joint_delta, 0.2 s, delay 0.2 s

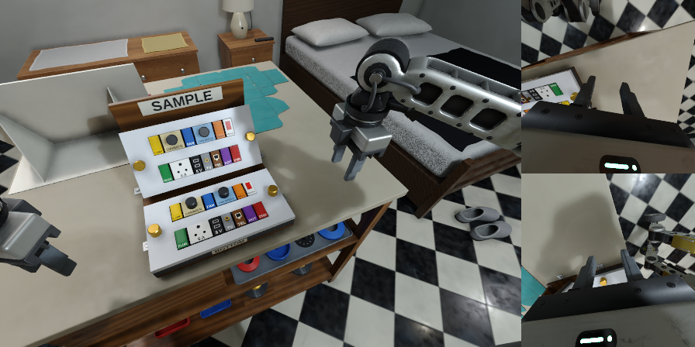R joints 66 51 -65 107 -103 100 134, 428 -232 150, 0 0 -100, -99 -13 0, 45. L joints 100 82 -108 137 85 -83 -138, 291 289 151, 0 0 -100, 24 97 0, 45. Torso joints 435. Base. Head -8 48. Camera 117 -11 506, 66 -9 -75, -14 -99 0

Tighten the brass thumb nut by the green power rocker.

R499517504505506501490500 L501527502508500490481500 B500500500
